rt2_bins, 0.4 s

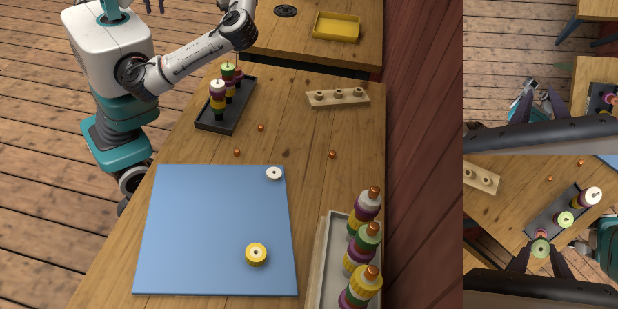R 449 -121 218, 0 0 -100, -98 21 0, 45. L 283 192 239, 1 0 -100, 79 -62 1, 40. Base. Camera -195 -1095 870, 37 57 -73, 84 -54 0

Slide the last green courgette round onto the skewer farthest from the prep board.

0 128 128 122 128 128 128 169 128 128 128 128 128 128 175 128 128 128
